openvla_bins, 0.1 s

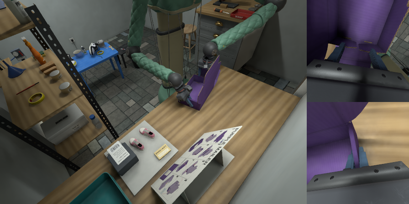R 257 15 1036, 59 74 34, -57 67 -48, 9. L 372 -188 1124, 8 69 72, -80 -38 45, 70. Base. Camera 860, -13 -64 -76

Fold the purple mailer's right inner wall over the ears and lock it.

128 127 126 128 128 128 15 128 128 128 128 128 128 168 128 128 128
